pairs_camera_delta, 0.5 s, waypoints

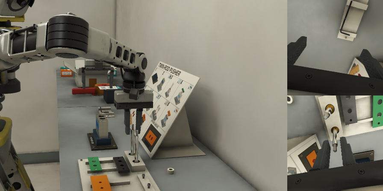R -33 106 1021, -3 97 22, -97 3 -26, 22. L -206 -43 1488, -3 97 22, 97 -3 26, 110. Base. Camera 436, 3 -97 -22

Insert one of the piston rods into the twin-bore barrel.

R: position x=+0 y=-6 z=-2 grip=-22 | L: position x=+0 y=+0 z=+0 | base forward=+0 left=+0 turn_left=+0.0
